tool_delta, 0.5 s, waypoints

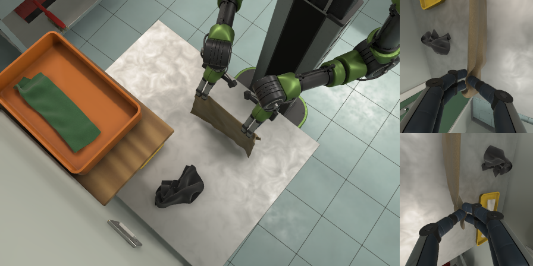R 7 1132 475, -33 87 -38, -49 -50 -72, 0, tips 0 -10 145, 12 1 146, -12 3 146. L 162 1133 342, -33 87 -38, 67 50 56, 0, tips 0 11 146, 12 -6 147, -12 -5 147. Base. Camera 2141, 0 96 28, 100 0 0

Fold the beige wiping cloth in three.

R500500500t500524487i500481490m500483491 L500500500500500500501t500473485i500521489m500520489 B500500500
